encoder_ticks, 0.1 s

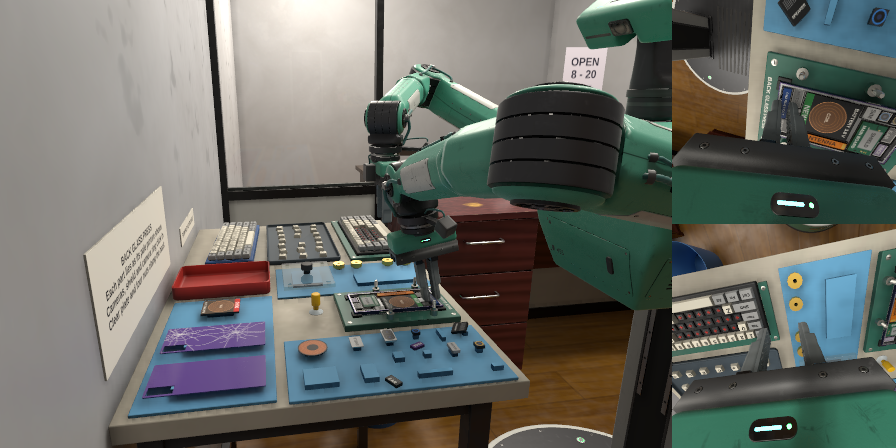R joints 132 51 -123 124 -68 78 -118, 459 -236 117, 0 0 -100, -2 100 0, 36. L joints 106 17 -105 111 112 -78 -1, 428 -1 32, -19 4 -98, 98 3 -19, 8. Torso joints 465. Base. Camera 692 735 377, -12 -95 -27, -99 13 -1
3552,2631,653,3458,1277,2938,703,36,3255,2246,852,3309,3323,1164,2033,8,465,0,0,2048

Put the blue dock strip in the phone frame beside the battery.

3552,2631,653,3457,1277,2938,703,36,3254,2245,852,3304,3322,1163,2030,6,465,0,0,2048
